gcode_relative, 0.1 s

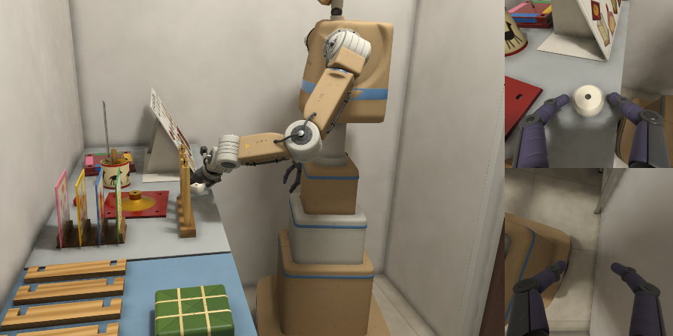R 114 -332 612, 40 -1 -92, 25 -96 12, 69, tips 0 -43 146, 0 42 147. L 464 177 799, 38 -69 -61, -88 -48 0, 61, tips 0 39 146, 0 -39 146. Base. Camera 307 1568 1341, -2 -95 -32, -100 1 2

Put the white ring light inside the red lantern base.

T1 G91 G1 X0.0 Y0.0 Z0.0 A0.0 B0.0 C0.0 S69.4
T2 G91 G1 X0.0 Y0.0 Z0.0 A0.0 B0.0 C0.0 S59.3
T2 M100 (thumb) 0.0 -2.6 0.0
T2 M100 (index) 0.0 2.7 0.0
